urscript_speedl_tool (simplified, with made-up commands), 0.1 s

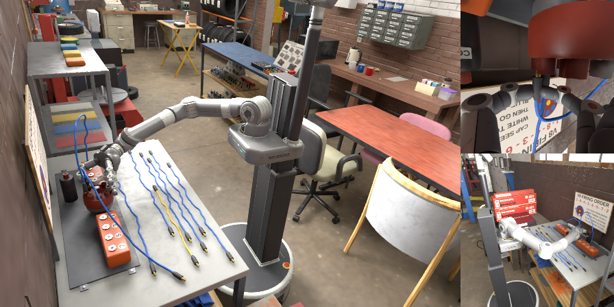R -520 760 1026, -39 24 -89, 92 -1 -40, 8, tips 0 -17 156, 30 126 156, 0 14 159, -30 126 155. Base. Camera 904, 4 50 87, 100 -7 0

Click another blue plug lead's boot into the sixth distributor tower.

speedl(in_tool([0.000, 0.000, 0.000, 0.00, 0.00, 0.00]), a=5)
rq_move(255)
set_thumb([0.000, 0.000, 0.000])
set_index([0.000, 0.000, 0.000])
set_middle([0.000, 0.000, 0.000])
set_ring([0.000, 0.000, 0.000])
set_base([0.000, 0.000, 0.00])
